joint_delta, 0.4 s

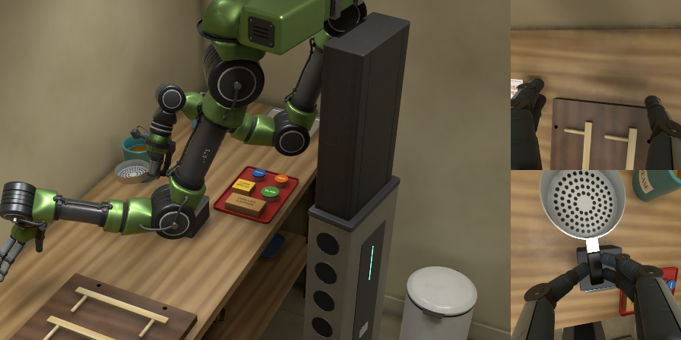R joints -40 12 105 22 -97 117, 448 93 195, 22 -16 -96, 26 -94 21, 12, tips 0 -15 144, 12 14 146, -12 13 146. L joints 46 17 91 36 -110 58, 498 551 162, 29 23 -93, 17 -97 -18, 126, tips 0 75 145, 12 -74 147, -12 -74 147. Torso joints 778. Base. Camera -780 1343 1355, 49 -68 -56, -81 -58 0

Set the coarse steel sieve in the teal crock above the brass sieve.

R663534457562410333488t500527485i500478489m500478489 B500500500
